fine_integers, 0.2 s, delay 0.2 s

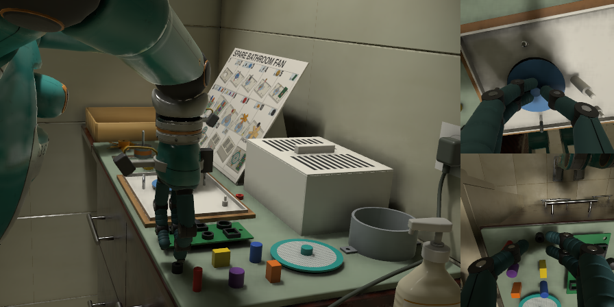R 313 -316 57, 1 0 -100, 0 100 0, 23, tips 0 -21 145, 12 20 146, -12 20 146. L 405 30 44, 0 0 -100, -21 -98 0, 5, tips 0 13 145, 12 -8 146, -12 -12 147. Base. Camera 128 -963 362, 36 90 -25, 93 -35 6
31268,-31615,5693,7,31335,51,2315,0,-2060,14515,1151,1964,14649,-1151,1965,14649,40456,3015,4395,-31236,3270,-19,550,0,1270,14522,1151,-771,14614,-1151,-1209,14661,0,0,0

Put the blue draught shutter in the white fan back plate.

31267,-31625,5691,9,31336,52,2331,0,-2089,14522,1151,2000,14671,-1151,2000,14671,40570,3106,4235,-31055,3256,-115,0,0,858,14380,1151,-588,14508,-1152,-779,14505,-3,-2,0
